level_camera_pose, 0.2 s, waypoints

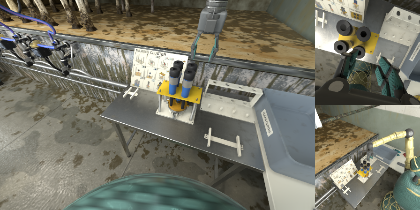R 187 210 497, 0 100 1, 94 0 -35, 59. Camera 623, 0 71 70, 100 0 0
R547553374500600501594500465059

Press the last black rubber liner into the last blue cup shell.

R548552365500600500594500465059
